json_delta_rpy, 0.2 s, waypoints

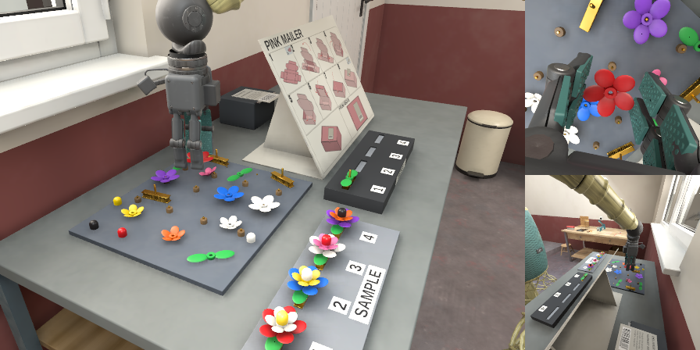R 817 -108 91, 1 0 -100, -1 -100 0, 52. Base. Camera 594 529 404, 13 -87 -48, -99 -16 1

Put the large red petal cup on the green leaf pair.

{"arm": {"position": {"x": -35.2, "y": 1.0, "z": 14.8}, "rotation": {"roll": 0.0, "pitch": 0.1, "yaw": 0.0}}}
